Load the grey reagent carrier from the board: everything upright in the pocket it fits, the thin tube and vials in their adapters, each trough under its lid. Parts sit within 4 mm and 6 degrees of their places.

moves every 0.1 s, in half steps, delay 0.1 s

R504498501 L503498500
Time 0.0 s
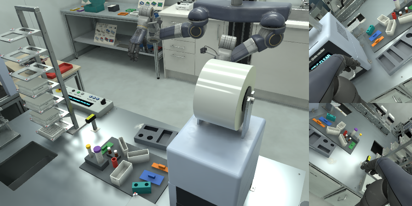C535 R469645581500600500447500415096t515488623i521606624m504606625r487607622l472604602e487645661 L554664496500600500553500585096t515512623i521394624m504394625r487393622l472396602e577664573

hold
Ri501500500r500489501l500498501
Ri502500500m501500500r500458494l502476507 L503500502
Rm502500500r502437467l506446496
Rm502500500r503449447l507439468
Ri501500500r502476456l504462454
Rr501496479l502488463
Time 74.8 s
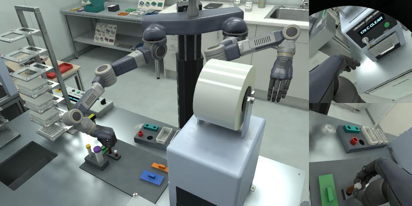C535 R428705471500600500598500521005t516536623i524558625m506553624r490541557l479541552e424644533 L612651475500600500548500588096t515512623i521394624m504394625r487393622l472396602e558621506

R563452556504500498500t499515495i497489496m499495498r500501499
R574468565t500517493i497488495m499494497r500502499
R578480566502500497500t500520493i497487495m499493497e481510564
R580488567504500495500e487512556
R580492570505500496500t501520492i497486494m500492496e491514554
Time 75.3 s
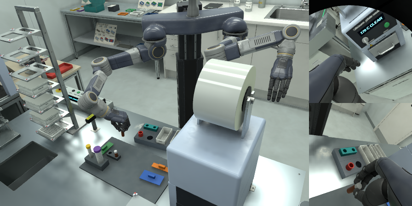C535 R448697488501600503598498521004t515537623i524558625m505553625r490543556l478542551e417645552 L612651476500600500548500588096t515512623i521394624m504394625r487393622l472396602e558621506

R580494570504500495500t501518493i497486495e494514551
R581498568504500495500t501516494i497487495m500493496e497516546
R575502563504500495500t501515495i498489496m500494497e500516536
R564506555t501514495i498490496e501514531
R545512540502502497500t501512496m500495498
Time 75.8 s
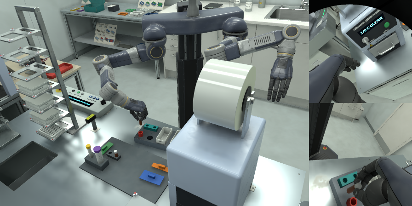C535 R468697505504600506598495521004t515536624i525557625m506553625r490543556l478542551e417648565 L612651476500600500548500588096t515512623i521394624m504394625r487393622l472396602e558621506

R527516524t500510497i497491497m500496499
R514516511t500507498i498492498m500498499
R506514505
R503510502t500507498i498494498
R502506501t500506498m500498499
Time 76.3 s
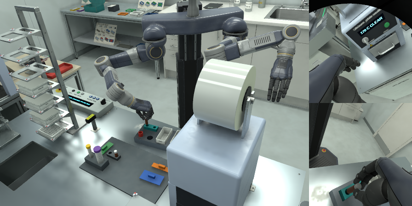C535 R471701508505600507598494520005t515535624i524557626m506554625r490543556l478542551e417651567 L612651476500600500548500588096t515512623i521394624m504394625r487393622l472396602e558621506

Rm500499499
R500500503
Rt501507498
Rt501509497i499492497m500497499
Rt501510497
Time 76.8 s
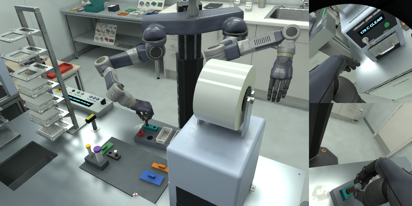C535 R471701508505600507598494520006t515535624i524557626m506554625r490543556l478542551e417652567 L612651476500600500548500588096t515512623i521394624m504394625r487393622l472396602e558621506

R503500502497500500500
R505504506492500501500i498492497
R505506506
R502508504
R502510501
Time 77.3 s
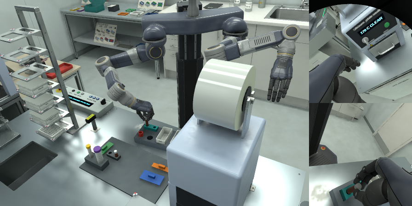C535 R472703509505600503598495521005t515535624i524557625m506554625r490543556l478542551e418653569 L612651476500600500548500588096t515512623i521394624m504394625r487393622l472396602e558621506

R502510501
R502510501
R502510501
R503510502
R502510504
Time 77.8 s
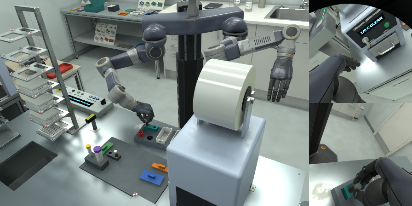C535 R472706509505600503598495521005t515535624i524557625m506554625r490543556l478542551e418655569 L612651476500600500548500588096t515512623i521394624m504394625r487393622l472396602e558621506

R500510503e500498497
R502510501
R502508501
hold
Rt502509497m500498499
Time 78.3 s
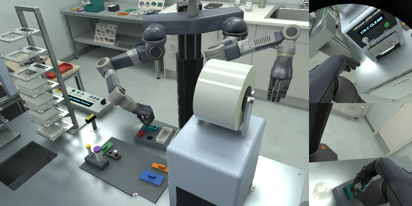C535 R472709509505600503598495521005t515535624i524557625m506553625r490543556l478542551e418655569 L612651476500600500548500588096t515512623i521394624m504394625r487393622l472396602e558621506

Rt502511496i497491496
Rt503513496i497490496m500497499
Rt502510497i498493497
Rt500503500i500498500m500499500
Rt500499500i501501500m500501500
